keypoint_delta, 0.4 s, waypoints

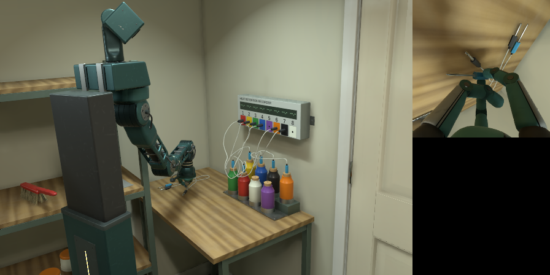R -144 697 1739, -14 81 57, -14 -59 80, 20, tips 0 29 106, 11 6 152, -12 7 153. Base. Camera 755, -1 25 97, 100 5 0

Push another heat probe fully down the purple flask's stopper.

R621501380440489483426506451t500500500i481489488m520489487 B500500500
